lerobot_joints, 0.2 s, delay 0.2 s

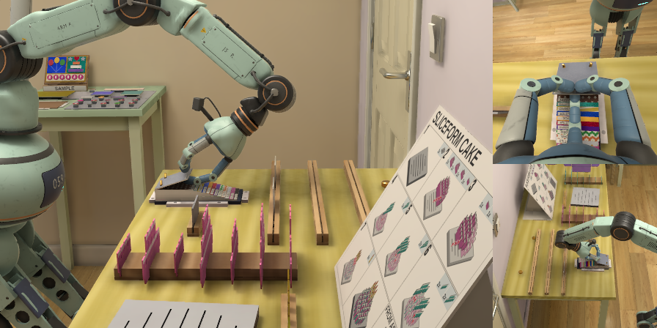R joints 17 57 63 -16 100 -71, 398 -207 60, -78 -8 -63, 30 82 -48, 7, tips 0 -9 133, 8 4 133, -14 8 146. Torso joints 258. Base. Camera 602 -1570 463, -5 96 -27, 100 5 -2
{"j1.pos": 16.7, "j2.pos": 57.0, "j3.pos": 63.2, "j4.pos": -15.8, "j5.pos": 99.6, "j6.pos": -71.0, "grip.pos": 5, "thumb_x.pos": 0.0, "thumb_y.pos": -9.3, "thumb_z.pos": 132.9, "index_x.pos": 8.3, "index_y.pos": 4.3, "index_z.pos": 132.5, "middle_x.pos": -14.0, "middle_y.pos": 8.1, "middle_z.pos": 146.5, "t1.pos": 257.8, "forward.pos": 0.0, "left.pos": 0.0, "turn_left.pos": 0.0}

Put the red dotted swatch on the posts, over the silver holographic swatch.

{"j1.pos": 16.5, "j2.pos": 58.3, "j3.pos": 60.3, "j4.pos": -15.8, "j5.pos": 101.1, "j6.pos": -71.3, "grip.pos": 5, "thumb_x.pos": 0.0, "thumb_y.pos": -9.2, "thumb_z.pos": 132.9, "index_x.pos": 8.1, "index_y.pos": 4.3, "index_z.pos": 132.5, "middle_x.pos": -14.6, "middle_y.pos": 8.2, "middle_z.pos": 146.9, "t1.pos": 257.8, "forward.pos": 0.1, "left.pos": -0.1, "turn_left.pos": 0.0}
